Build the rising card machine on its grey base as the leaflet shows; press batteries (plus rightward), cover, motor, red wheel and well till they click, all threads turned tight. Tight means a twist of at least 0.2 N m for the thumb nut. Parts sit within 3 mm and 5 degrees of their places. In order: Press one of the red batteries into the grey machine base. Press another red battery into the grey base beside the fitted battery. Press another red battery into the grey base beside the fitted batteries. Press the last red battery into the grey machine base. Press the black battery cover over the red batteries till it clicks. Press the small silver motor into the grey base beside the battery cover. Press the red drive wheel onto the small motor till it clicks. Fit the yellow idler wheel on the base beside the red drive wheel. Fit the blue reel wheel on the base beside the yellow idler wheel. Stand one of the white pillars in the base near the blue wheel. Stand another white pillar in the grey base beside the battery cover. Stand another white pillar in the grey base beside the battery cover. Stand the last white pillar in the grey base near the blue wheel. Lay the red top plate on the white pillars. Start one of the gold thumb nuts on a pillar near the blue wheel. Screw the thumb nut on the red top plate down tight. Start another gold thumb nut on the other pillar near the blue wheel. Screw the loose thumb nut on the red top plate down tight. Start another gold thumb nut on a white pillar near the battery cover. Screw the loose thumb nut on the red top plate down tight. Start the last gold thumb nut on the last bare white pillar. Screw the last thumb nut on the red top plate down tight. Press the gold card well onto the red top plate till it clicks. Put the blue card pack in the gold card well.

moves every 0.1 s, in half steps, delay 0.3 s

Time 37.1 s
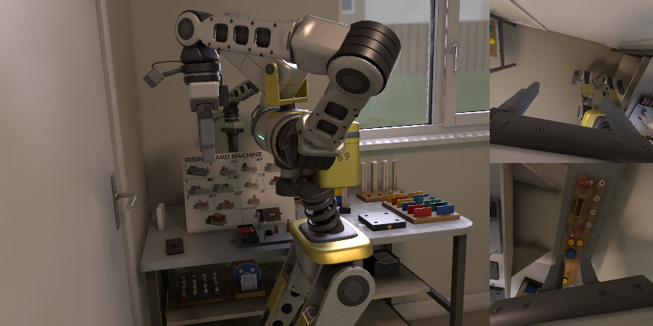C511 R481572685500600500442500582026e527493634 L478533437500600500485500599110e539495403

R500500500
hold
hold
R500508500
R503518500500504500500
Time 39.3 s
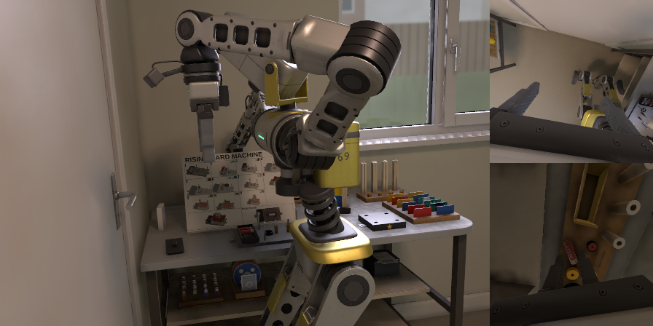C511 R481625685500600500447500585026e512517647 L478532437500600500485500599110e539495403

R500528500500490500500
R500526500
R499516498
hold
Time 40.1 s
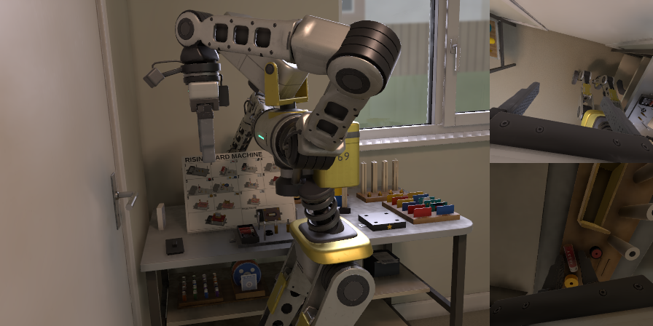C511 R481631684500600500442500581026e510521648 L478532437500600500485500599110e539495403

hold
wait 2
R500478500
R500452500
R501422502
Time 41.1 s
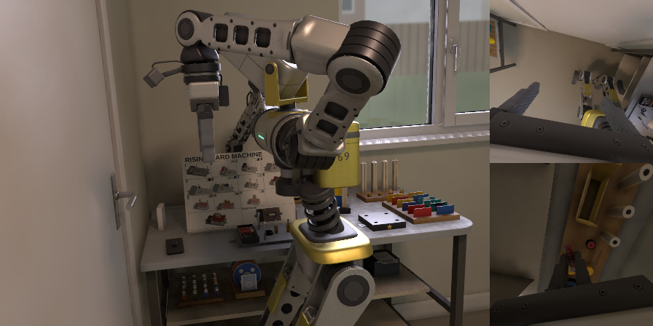C511 R482619685500600500442500581013e513514646 L478532437500600500485500599110e539495403

R500384500
R500390500
R500400500
R500424500
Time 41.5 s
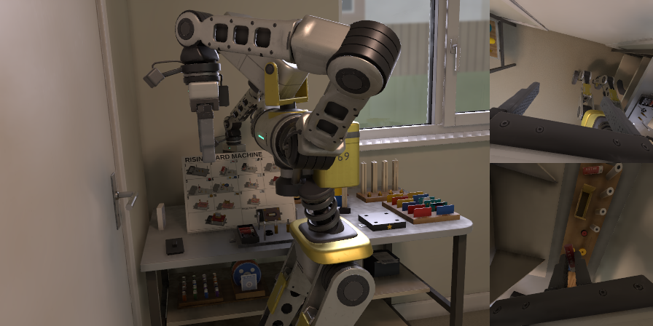C511 R482593684500600500442500581013e520499640 L478532437500600500485500599110e539495403

R500452500
R498478501
hold
hold
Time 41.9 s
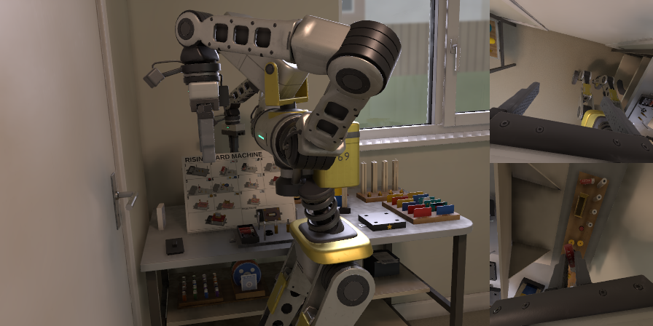C511 R482573684500600500442500581013e524491633 L478533437500600500485500599110e539495403

hold
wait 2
B496500500
B485500500
R503500500 B470500500
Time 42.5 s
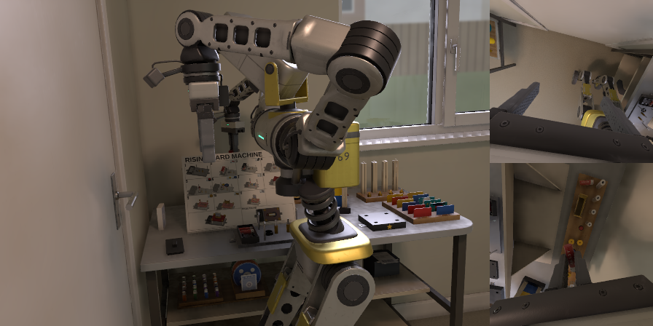C511 R482572684500600500442500581013e524490633 L478532437500600500485500599110e539495403

B457500499
B448500499
B443500499
B444500500
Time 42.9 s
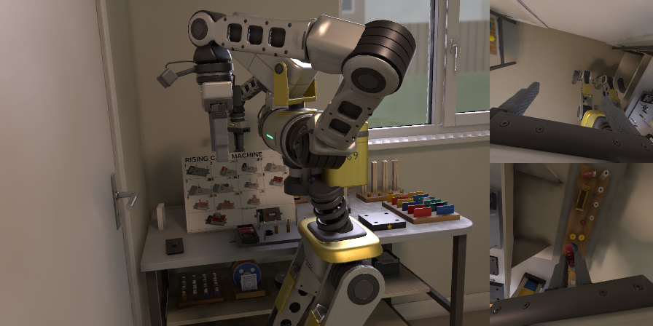C511 R490572686501600500442500581013e530490634 L487533439500600500485500599110e546495404

B450500500
B459500500
B472500500
B488500500
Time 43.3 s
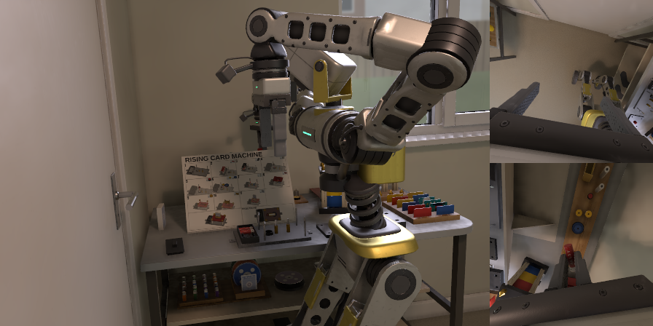C511 R515572690500600500442500581013e554490637 L511532442500600500486500599110e569495407

hold
hold
hold
hold
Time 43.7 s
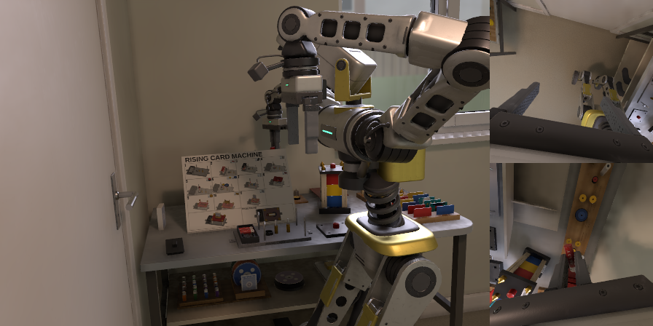C511 R526572691500600500442500581013e568490639 L522532444500600500486500599110e582495409

hold
hold
R495476494500502500500
R485452484500504500500
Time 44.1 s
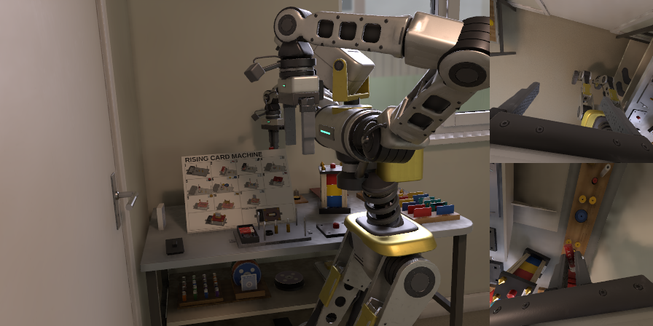C511 R525572691500600500442500581013e567490639 L521532444500600500486500599110e581495409

R460442458500506500500
R435448432500508500500e488468474
R423464413499510498500e499488488
R418480404498510501500e506510508
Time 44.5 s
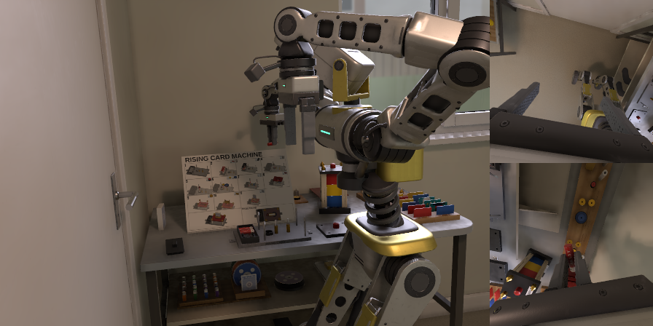C511 R522565688500600500444500583013e567488637 L521532444500600500486500599110e582495409

R421494397498510501500e504524522
R427498392500512500500e498532530
R435500386500512500500e486522521
R446500380498510501500e474502505
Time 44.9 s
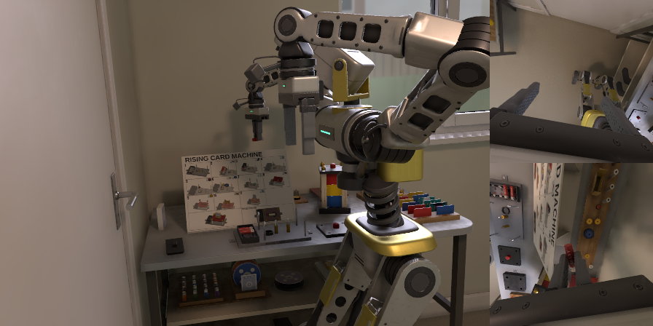C511 R505558669500600500450500586013e566484635 L521532444500600500486500599110e582495409

R459500375498510501500e474500502
R472500372498512501500e474498500
R486502370498512501500e474500502
R496506370497512500500e469492496
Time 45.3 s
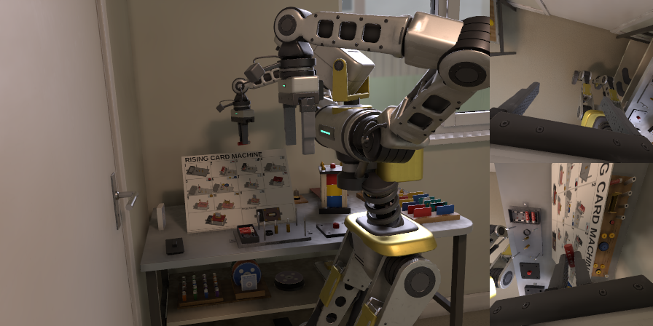C511 R492558643501600501457500590013e563488638 L521532444500600500486500599110e582495409

R505524375497512500500e461490492
R511550383497510500500e449498496
R513578402497510500500e435498492
R511602423497512500500
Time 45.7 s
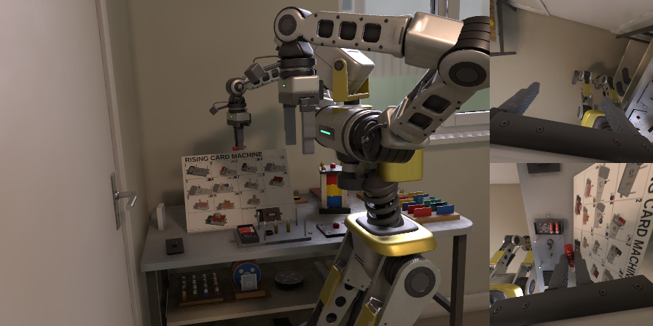C511 R489559615500600501465499594013e556487638 L521532444500600500486500599110e582495409

R509618443498512501500e409516490
R505624458498512501500e400530488
R504630472498512501500e394540483
R504630479498510501500e395560485
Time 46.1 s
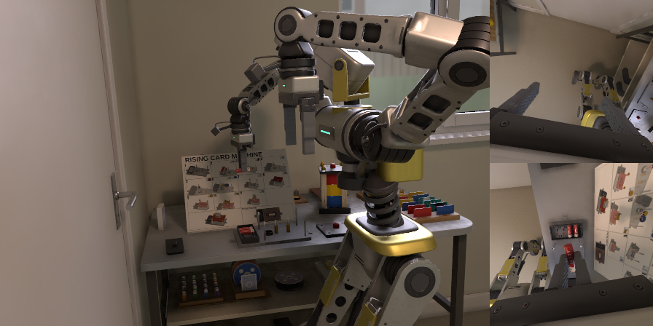C511 R492577595501600501472499596013e542485635 L521532444500600500486500599110e582495409

R505626486497510500500
R504618495497510500500
R502592499498508501500
R501562502
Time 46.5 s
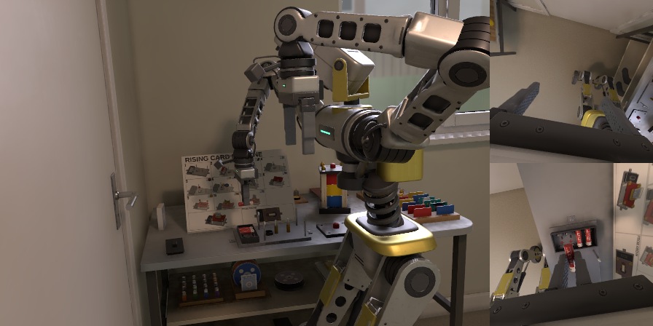C511 R493605589500600501480499598013e519495631 L521532444500600500486500599110e582495409

R501532502500502500500
R501510502
hold
hold
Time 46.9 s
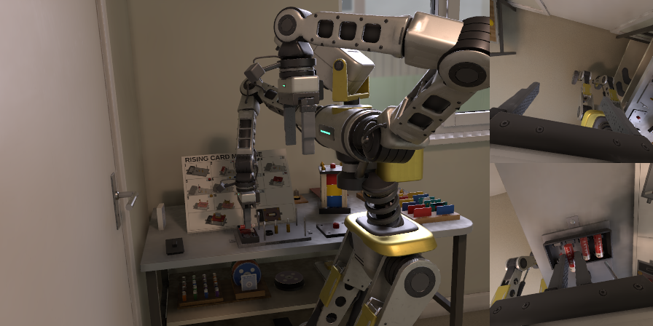C511 R493623588500600500485500599013e505508628 L521532444500600500486500599110e582495409

R501506502
R501512502
R501512502
R498510501
R497506500
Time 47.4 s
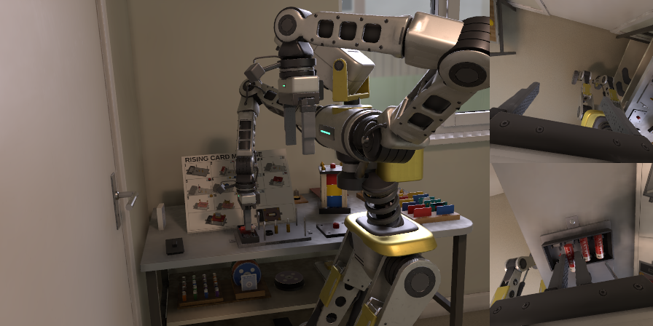C511 R493623588500600500485500599013e504509628 L521532444500600500486500599110e582495409

R497504500
R497506500
R500510500
R500514500
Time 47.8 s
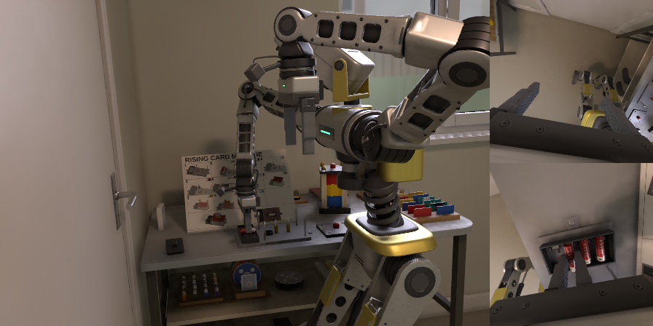C511 R493626588500600500485500599013e503511627 L521532444500600500486500599110e582495409

R500516500
R500518500
R500520500
R500514500
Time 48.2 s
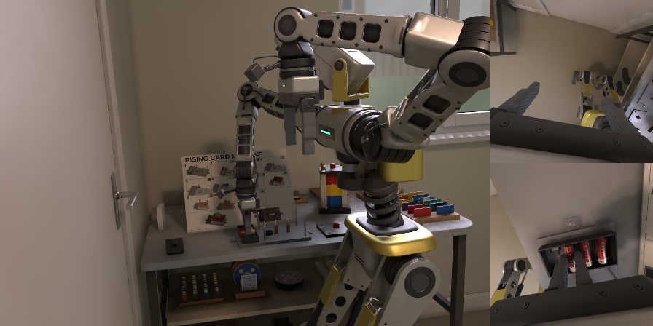C511 R493628588500600500485500599013e502513627 L521532444500600500486500599110e582495409

hold
hold
R500504500
R501498502
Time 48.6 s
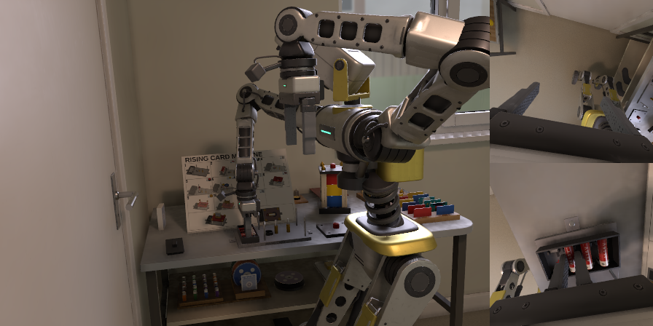C511 R493629588500600500485500599013e501514627 L521533444500600500486500599110e582495409

R501496502
hold
R500496500
hold
R500496500500500500510
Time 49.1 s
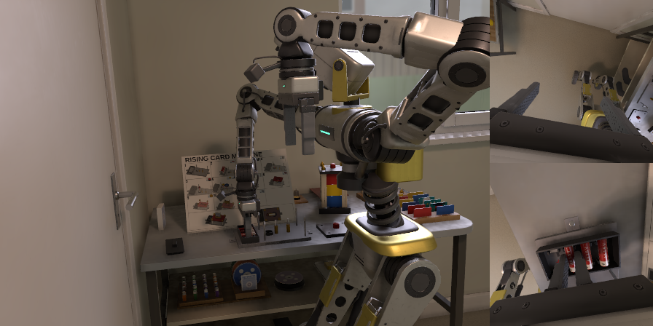C511 R493629588500600499485501599013e502514627 L521533444500600500486500599110e582495409

R500496500500500500504
R501494502e500490497
R501476502e508476497
R500450500500502500500e523458500
R500418503500512500500
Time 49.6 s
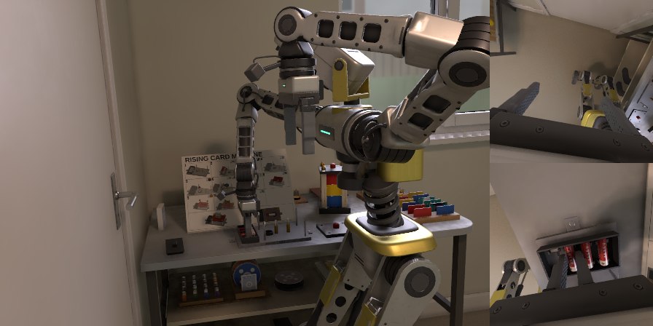C511 R493629588500600500485500599017e502514627 L521532444500600500486500599110e582495409

R500392503500524500500
R502380506502530499500
R503376510502530499509
R504374515502530499500
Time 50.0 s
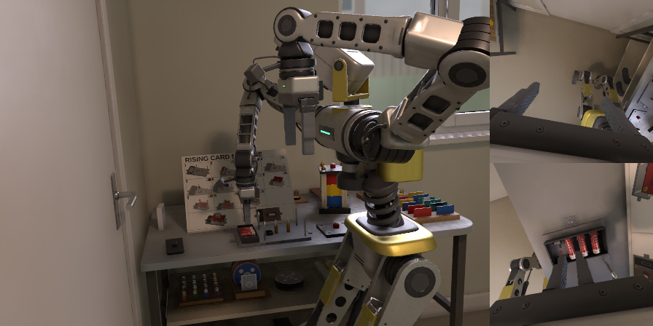C511 R493615589500600499491501600017e508504629 L521533444500600500486500599110e582495409

R506376521502530499500
R507380532499532498500
R507388548499532498500
R512414574502530499500
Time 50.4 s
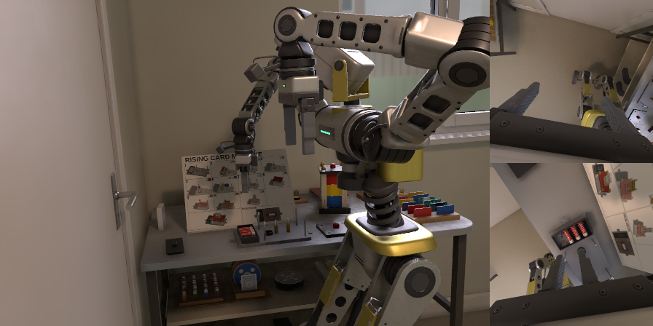C511 R493587591499600500514500599026e529491635 L521532444500600500486500599110e582495409

R517444601502530499500e593504509
R520474618500532497500e582506502
R520494628502532499500e569506498
R522500630502530499500
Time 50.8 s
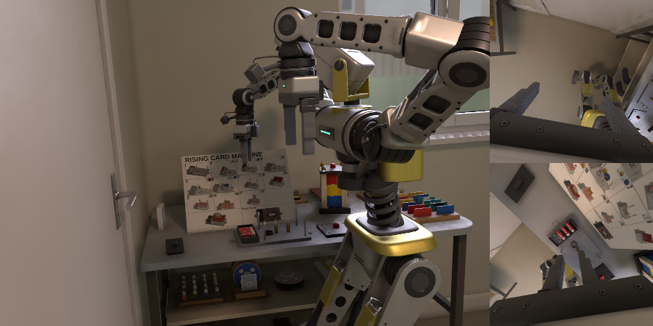C511 R496566604499600500537501593026e553489640 L521533444500600500486500599110e582495409

R522500630502530499500
R522500630503532498500
R520500631504532499500
R520500631504530499500
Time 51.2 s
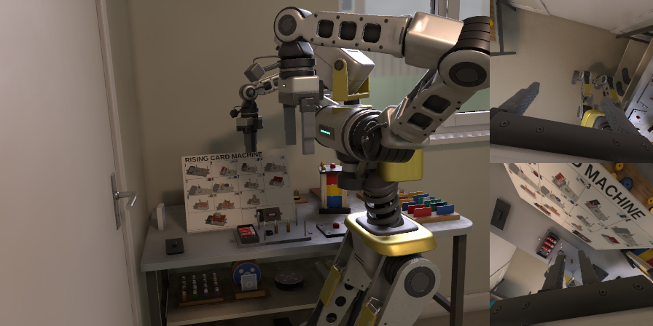C511 R500564631499600498557502582026e569491640 L521532444500600500486500599110e582495409

R523500631502530499500
R523500631502532499500
R522504630503532498500
R521514623503530498500
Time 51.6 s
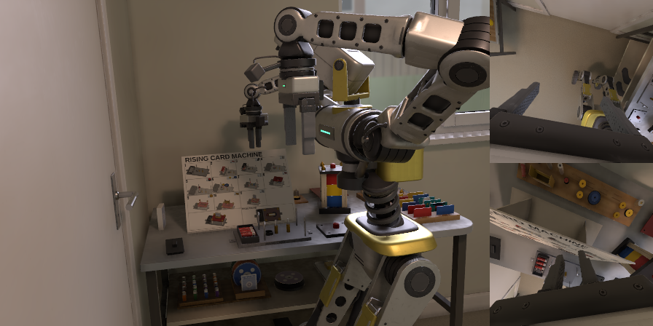C511 R504564659500600499574501567026e573493640 L521532444500600500486500599110e582495409

R519526609503528500500
R513534573503522500500
R508536537503514498500
R502522516
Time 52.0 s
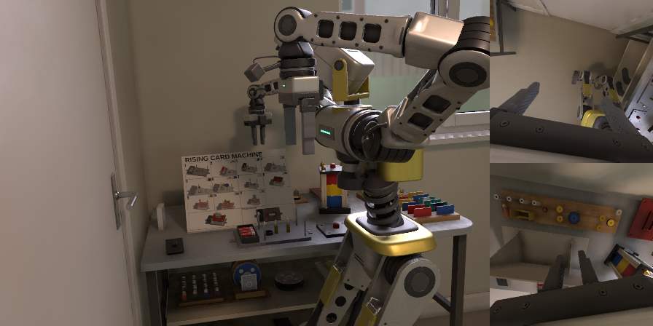C511 R509566685500600499588501548026e568498645 L521532444500600500486500599110e582495409

hold
hold
hold
B501500500
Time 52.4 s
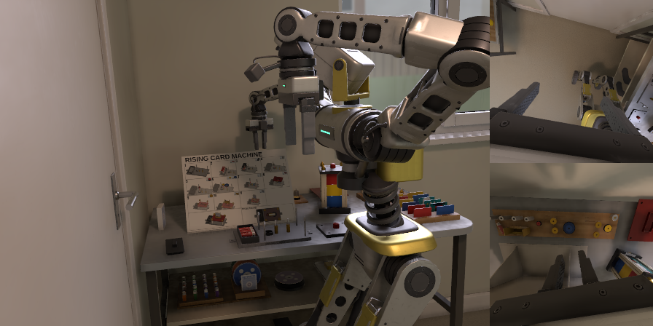C511 R510572693500600499591500540026e564502648 L521532444500600500486500599110e582495409

B507500500
B517500501
B530500501
R497502500500500500500 B541500501
B550500502
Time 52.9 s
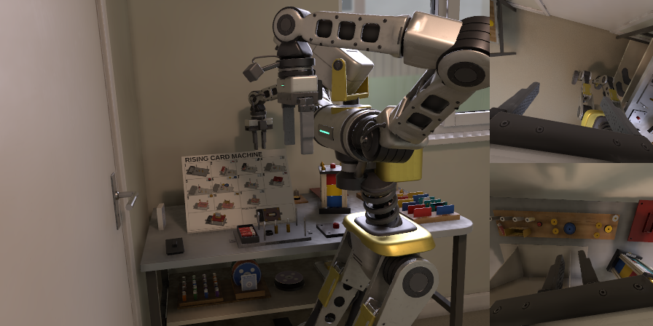C511 R508572693500600500591500540026e563502647 L519532443500600500486500599110e581495409

B556500502
B561500502
B564500503
B564500503
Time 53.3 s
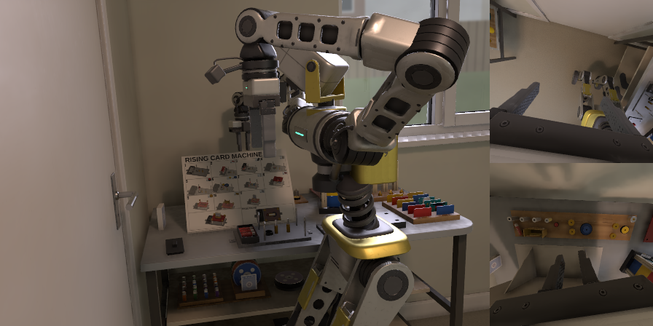C511 R489572689500600500591500541026e546502645 L501532440500600500485500599110e565495407

B561500502
B555500502
B548501502
B539501501
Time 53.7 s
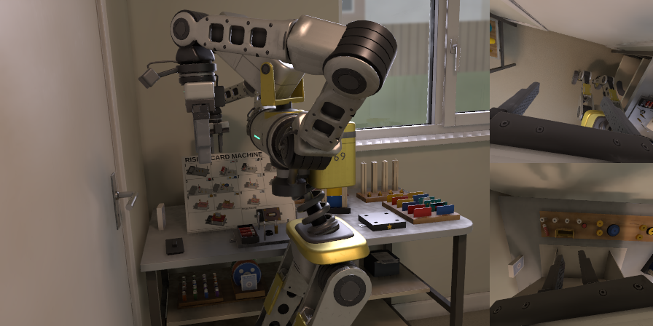C511 R459572685500600500591500542026e518502641 L473533436500600500484500599110e538495402

B529500501
B517499501
hold
hold
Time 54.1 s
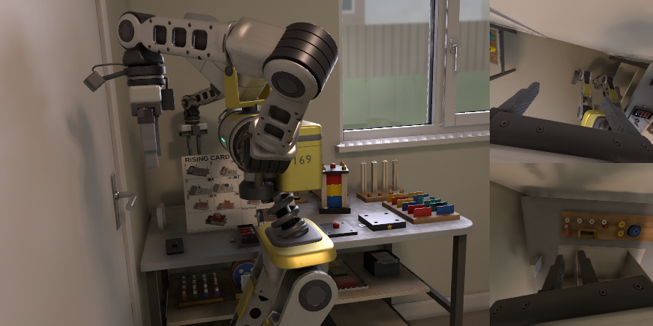C511 R439572681500600500591500542026e495502637 L453533432500600500484500599110e517495399

hold
hold
hold
hold
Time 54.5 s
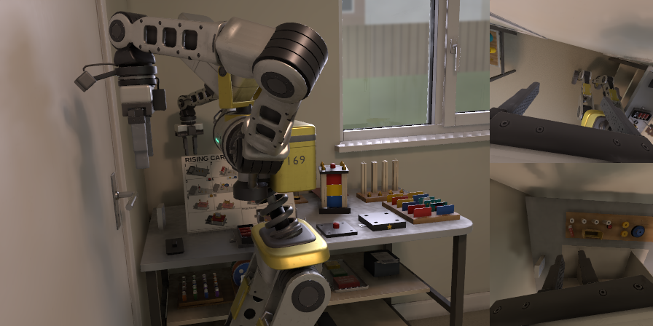C511 R436572681500600500591500542026e491502636 L452532432500600500484500599110e513495398

hold
R500510500
R499528498
R499560498500502500500
R500588500
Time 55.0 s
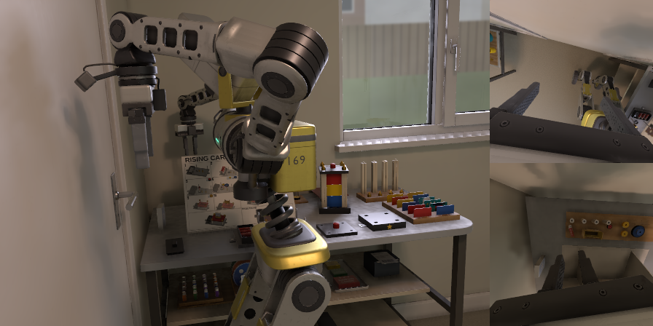C511 R436572681500600500591500542026e491502636 L451532432500600500484500599110e513495398

R499606498500502500500
R500610500
R500612500
R500610500
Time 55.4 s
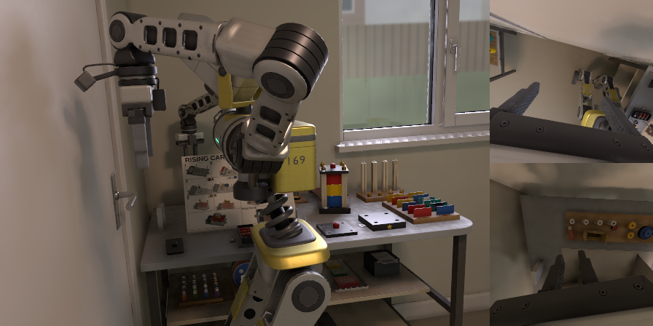C511 R436584681500600500591500541026e489506638 L451533432500600500484500599110e513495398

R500602500
R500590500
R502568499
R500544500
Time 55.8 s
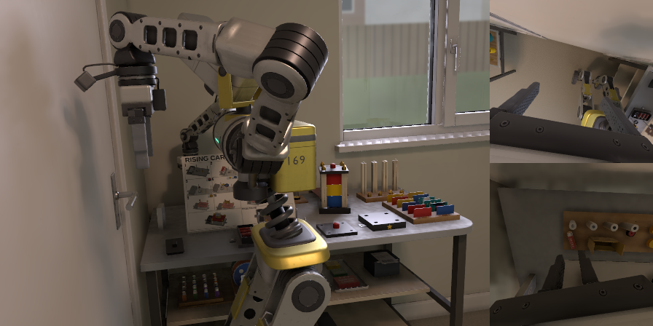C511 R436609680500600500591500541026e483516642 L451532432500600500484500599110e513495398

R501522502
hold
hold
hold
